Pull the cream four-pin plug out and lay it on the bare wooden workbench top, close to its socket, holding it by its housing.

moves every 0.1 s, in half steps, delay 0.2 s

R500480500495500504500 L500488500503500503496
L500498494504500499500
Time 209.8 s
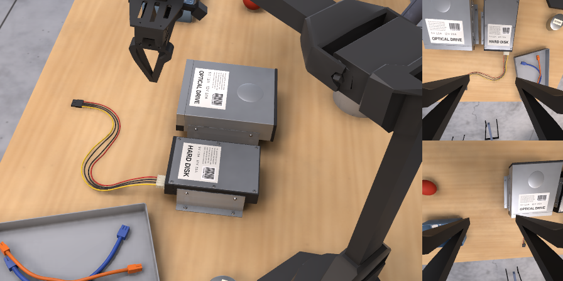C548 R516630465501600501484501401066 L490627397501600499484499401066

L498516484502500495490
L495544470501500487500
L493572458502498478492
L493592449502498471500
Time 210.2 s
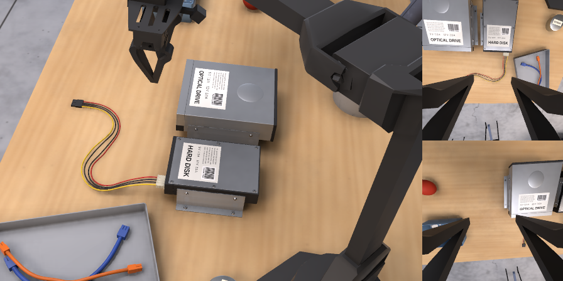C548 R516630465501600501484501401066 L490628396503600499483500401053

L495608448501496468495
L499614451499496468500
L499616458499496470497
L502610467500498477500
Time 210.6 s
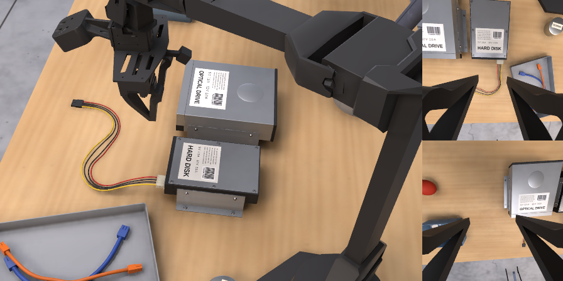C548 R516630465501600501484501401066 L489643389518598499484502401041

L503602475500498483500
L504584483500498489500
L505564490
L504542494
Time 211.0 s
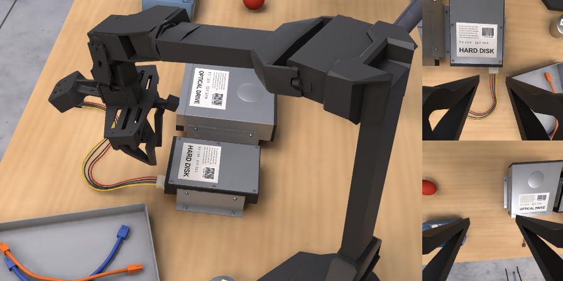C548 R516630465501600501484501401066 L490660383530595498485503401038

hold
hold
hold
L500502500
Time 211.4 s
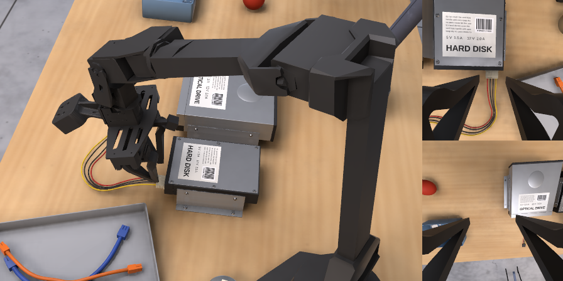C548 R516630465501600501484501401066 L490666382532595498486503401038

L500508500504498500500
L502518499504496500497
L504524499506494500500
L504528499506494500497
L502524499
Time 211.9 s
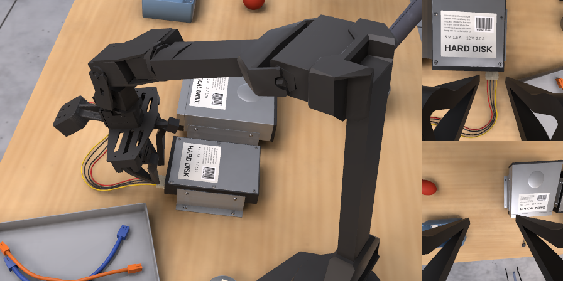C548 R516630465501600501484501401066 L491668382532595500487505401035

L500520500
L500512500
hold
hold
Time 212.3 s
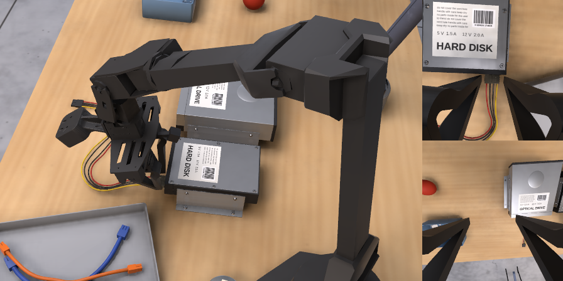C548 R516630465501600501484501401066 L491672382532595502489506401032

hold
L500494500502500499493
L500488500502500499482
hold
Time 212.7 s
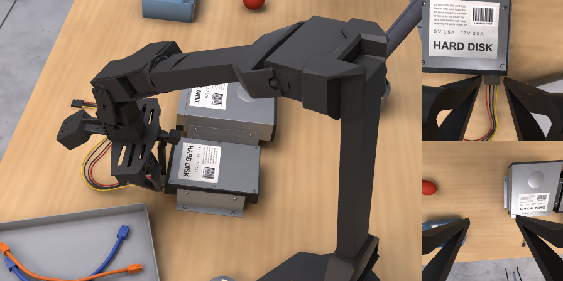C548 R516630465501600501484501401066 L491672382532595503489507401032

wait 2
L497488499501500502500
L487486499502498506500
L475484497504498509500
L468484495505496513500
L462484495504496516500
L456484495
L449484496
L441482497
L433482498
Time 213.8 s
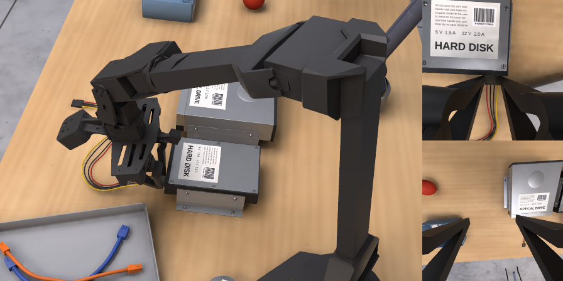C548 R516630465501600501484501401066 L492672383533595503489507401022

L426482498
L426482498
L441484497505496513490
hold
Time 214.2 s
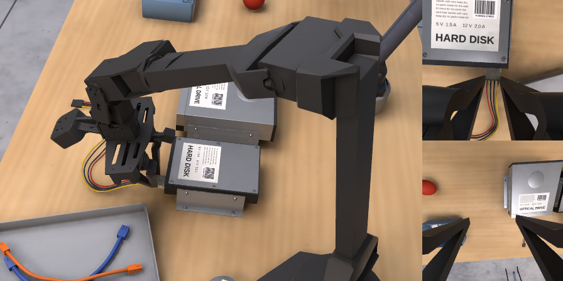C548 R516630465501600501484501401066 L488672383531595504489507401020

hold
hold
L489494504501500504500
hold
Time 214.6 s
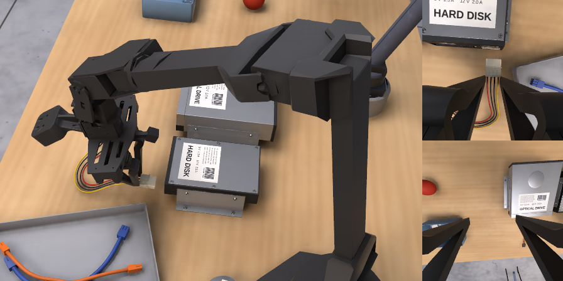C548 R516630465501600501484501401066 L482671382527596505491508401020

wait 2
L492508512500502500500
L494522517499502498500
L494532519499504496500
R501478502 L493536520500504496500
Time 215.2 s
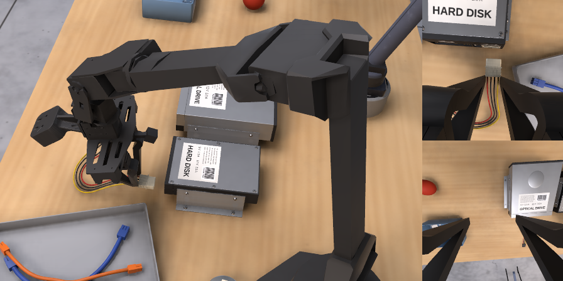C548 R516630465501600501484501401066 L482672382528596504490507401020

L494530517
L493524515502502499500
L494512513
hold
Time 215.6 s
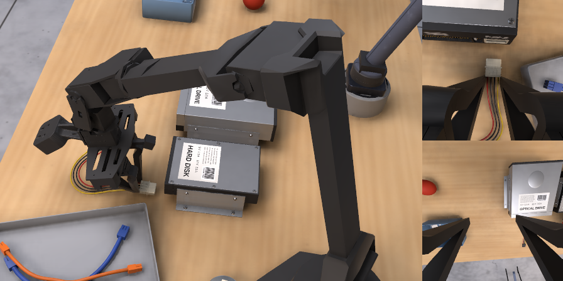C548 R516630465501600501484501401066 L482678384532595503489506401020

hold
L498492505503500501510
L500484500503500501518
L502482499
hold
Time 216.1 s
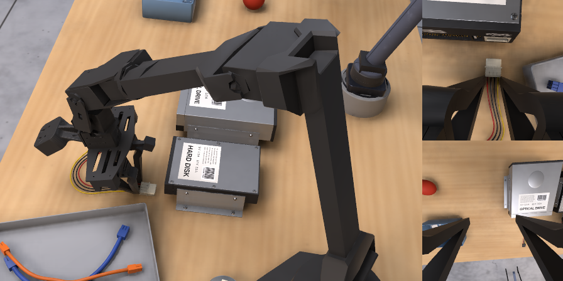C548 R516630465501600501484501401066 L482679384532595503489506401025

hold
L498478501
L496458501
L496430501504500505510
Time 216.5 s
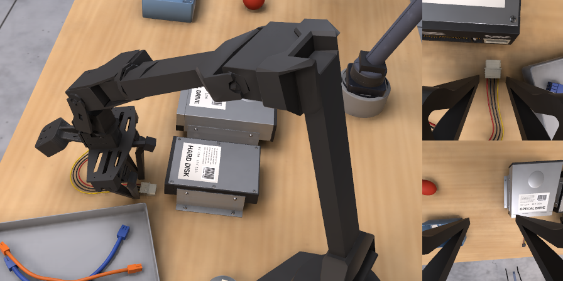C548 R516630465501600501484501401066 L482679384533595502489506401038

L493392503
L489358504505500509517
L487346505
L489350504504500509509
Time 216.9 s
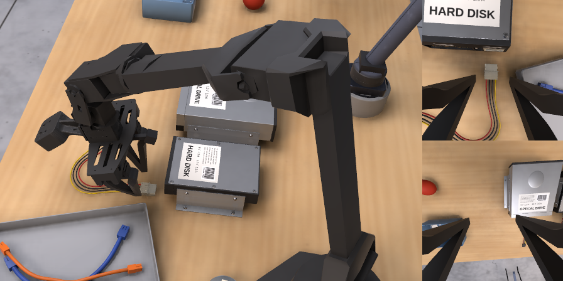C548 R516630465501600501484501401066 L483670383534594501489506401057

L491372504
L493396503
L495424504
hold
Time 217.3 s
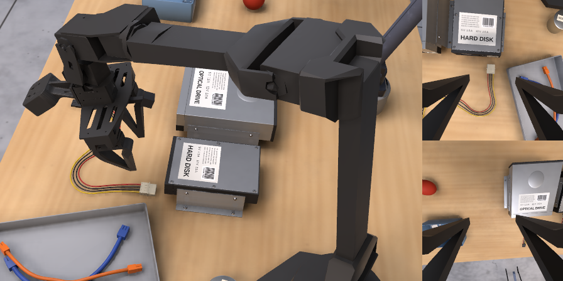C548 R516630465501600501484501401066 L483655383534594501489505401066

hold
hold
hold
hold
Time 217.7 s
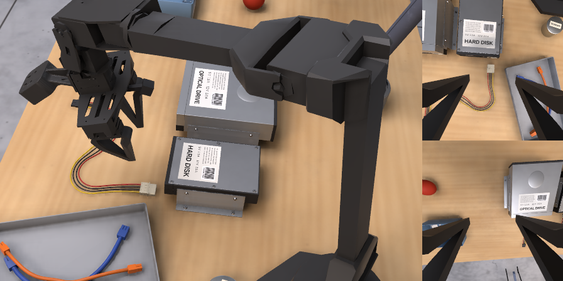C548 R516630465501600501484501401066 L482651383534594501489505401066

hold
hold
hold
hold
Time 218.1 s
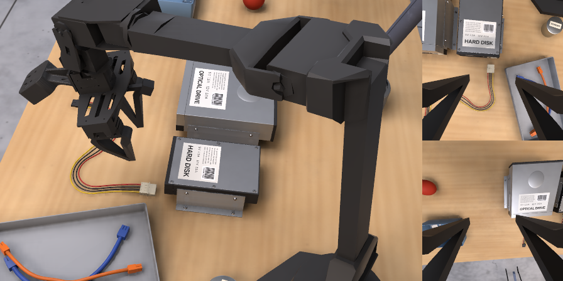C548 R516630465501600501484501401066 L482650383534594501489505401066

hold
hold
hold
hold
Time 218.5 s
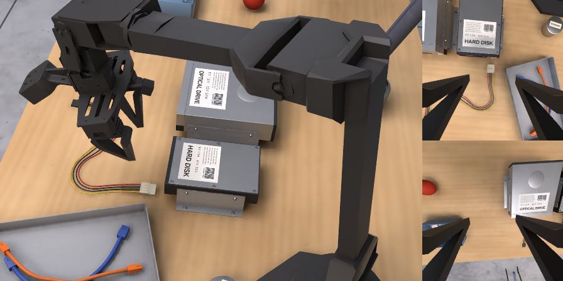C548 R516630465501600501484501401066 L482650383534594501489505401066

done
